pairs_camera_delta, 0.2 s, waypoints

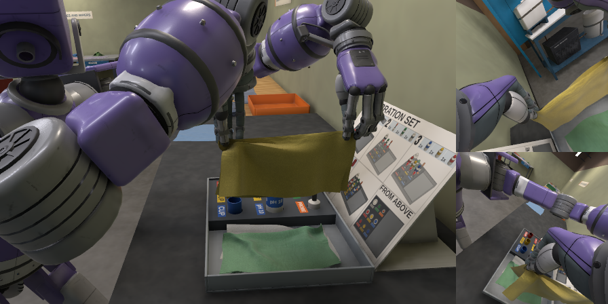R -8 -26 585, 3 94 35, -4 -35 94, 0, tips 13 42 124, 21 48 125, 6 52 126, -13 47 122. L 210 -35 591, 3 93 36, -4 -36 93, 0, tips 13 -41 124, 21 -49 125, 3 -48 126, -12 -47 121. Base. Camera 480, -3 -93 -36

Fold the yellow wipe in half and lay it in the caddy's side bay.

R: position x=+0 y=+0 z=+0 rotation rx=+0.0 ry=+0.1 rz=+0.0 thumb thumb_x=+7 thumb_y=+43 thumb_z=-26 index index_x=-3 index_y=-25 index_z=-14 middle middle_x=-1 middle_y=-16 middle_z=-9 ring ring_x=+0 ring_y=+0 ring_z=+0 | L: position x=+0 y=+0 z=+1 rotation rx=-0.1 ry=+0.0 rz=+0.0 thumb thumb_x=+8 thumb_y=-40 thumb_z=-25 index index_x=-4 index_y=+27 index_z=-15 middle middle_x=+3 middle_y=+14 middle_z=-8 ring ring_x=+0 ring_y=+0 ring_z=+0 | base forward=+2 left=-5 turn_left=+0.0
